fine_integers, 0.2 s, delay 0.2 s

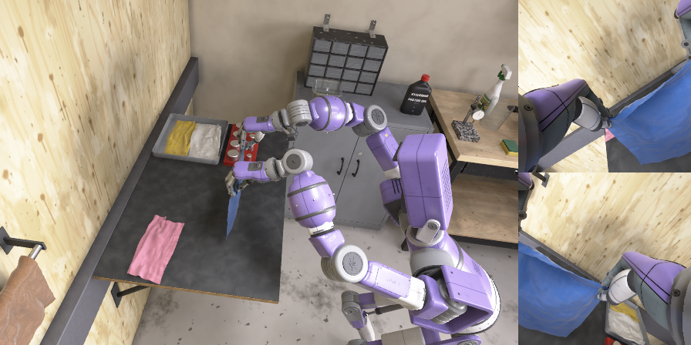R 694 -223 1197, 34 -1 -94, 94 0 34, 0, tips 15 38 125, 23 49 125, 4 48 126, -12 47 122. L 695 -25 1197, 34 -1 -94, -94 1 -34, 0, tips 14 -38 125, 22 -50 125, 4 -51 126, -12 -47 122. Base. Camera 621 727 1980, 1 -73 -69, -99 -10 9
69420,-22272,119740,20303,20264,3531,0,1533,3840,12482,2285,4924,12539,436,4767,12594,-1234,4667,12203,69457,-2454,119695,-20244,20409,-3690,0,1430,-3805,12540,2238,-4950,12536,440,-5052,12618,-1221,-4711,12193,0,0,0

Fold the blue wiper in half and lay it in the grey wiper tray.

69456,-22354,119718,20311,20267,3536,48,1609,5464,11920,2030,3888,12149,411,4240,12360,-1235,4663,12204,69465,-2504,119663,-20244,20409,-3676,0,1703,-5801,11805,2039,-4013,12115,490,-4430,12267,-1222,-4706,12193,3767,-5929,31
